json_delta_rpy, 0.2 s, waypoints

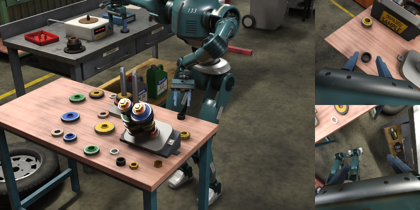R 279 -348 302, -1 0 -100, 0 -100 0, 110. L 369 231 66, 55 45 -71, 64 -77 0, 52. Base. Camera 1636 1449 985, -60 -66 -46, -73 68 -2

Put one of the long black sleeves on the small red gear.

{"left": {"position": {"x": 7.5, "y": 4.1, "z": -13.0}}, "base": {"forward": 0.2, "left": 0.1, "turn_left": 0.0}}
